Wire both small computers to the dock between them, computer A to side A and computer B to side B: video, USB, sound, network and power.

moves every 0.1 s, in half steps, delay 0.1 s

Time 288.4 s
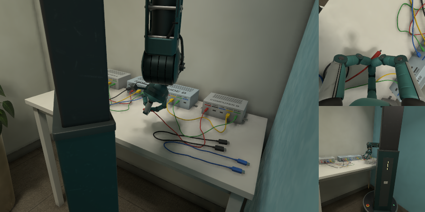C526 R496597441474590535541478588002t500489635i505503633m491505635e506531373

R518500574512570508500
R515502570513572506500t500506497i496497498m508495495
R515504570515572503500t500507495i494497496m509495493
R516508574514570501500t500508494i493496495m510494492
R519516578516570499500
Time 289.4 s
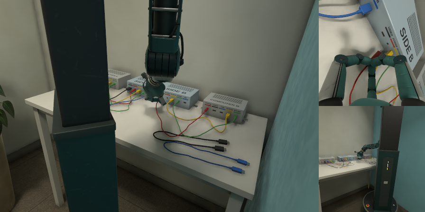C526 R509603480528579554596473489001t500490636i505503634m491505636e506531385

R512506518
Rt500506496i496498498m507496495
hold
hold
hold
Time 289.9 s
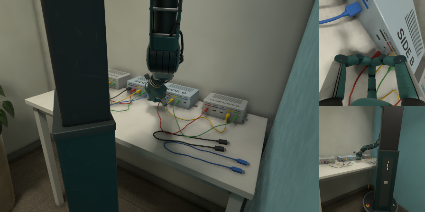C526 R511606485531578554595473485001t500490636i505503634m491505636e507530390

R503500506502500498500
R508500511
R510500512
R508500511
R506500509
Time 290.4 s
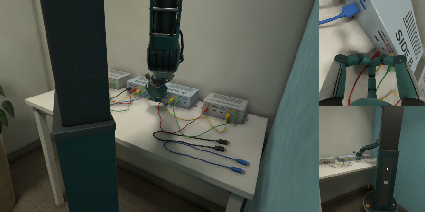C526 R512606486531577555595472484001t500490636i505503634m491505636e507529391

R506500509502500500500
R506500509
R506500511
Rt500507496i495497497m508495494
Rt500508495i494497496m510495493
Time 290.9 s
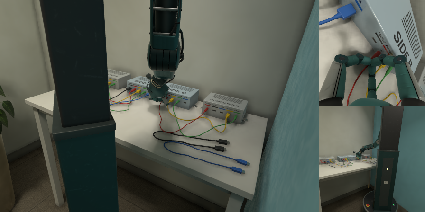C526 R513606488532577555595473484001t500490636i505503634m491505636e507529394

Rt500508494i493496495m511494492
hold
R506498509t500510493i491495493m513493490
R508496513t500515489i485492487m518489484
R512496518t500516487i484491485m520489481
R513494524
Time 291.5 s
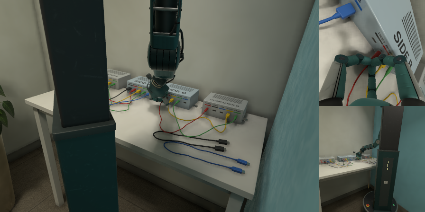C526 R514606488531577555595473484001t500490637i505503634m491505636e507529394

R515494528
R518494531
R521492535
hold
R515494526
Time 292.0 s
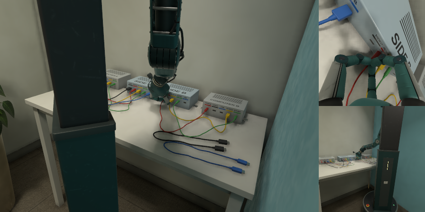C526 R515606489531578554595473485001t500490636i505503633m491505636e508528397

R509496517
R501496506
R498498500
R497498496
R497498494
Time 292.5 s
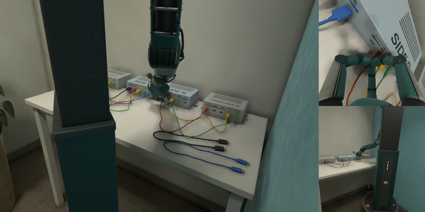C526 R515606489532577555595473484001t500490637i505503634m491505636e508528395

hold
hold
hold
hold
Rt500515489i485491487m518489484
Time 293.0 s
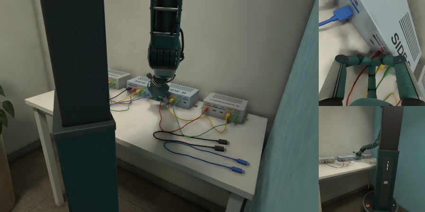C526 R514605489532577556595472484000t500491637i505503634m491505636e507529394

Rt500513490i487492489m517490486
Rm516491486
Rm517490485
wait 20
Rt500512491i488493489m515491486
Rt500507494i493496493m510494491
Rt500498498i503502499m500500497
Rt500492500i509505501m494504499
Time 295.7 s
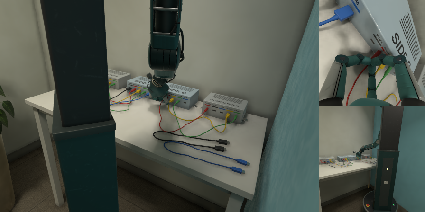C526 R514605489532577555595472484000t500491637i505503635m492505637e507529394

Rt500492500i509505502m493504500
Ri507504502m492505501
Rm493504501
Rm494503501
R500500498m496502502
